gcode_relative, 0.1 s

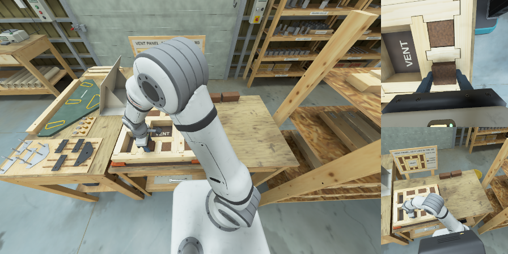R 360 364 104, 4 -1 -100, -100 -1 -4, 56. Base. Head -2 52. Camera -1 147 718, 62 -2 -79, -4 -100 0

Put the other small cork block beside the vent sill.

G91 G1 X-0.1 Y0.0 Z-2.0 A-0.1 B0.0 C-0.3 S66.7
